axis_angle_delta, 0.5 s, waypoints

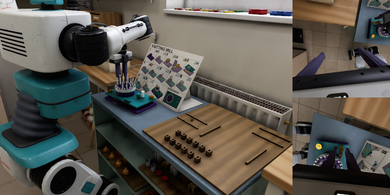R 497 79 802, 0 0 -100, 99 -11 0, 32. L 399 324 1007, 0 0 -100, 0 -100 0, 128. Base. Camera -358 -750 1236, 73 55 -41, 61 -79 1

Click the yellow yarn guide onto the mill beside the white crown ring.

right position: -0.9 -1.0 9.6; rotation: -0.50 -0.86 0.10 0.1
base: 0.0 0.0 0.0
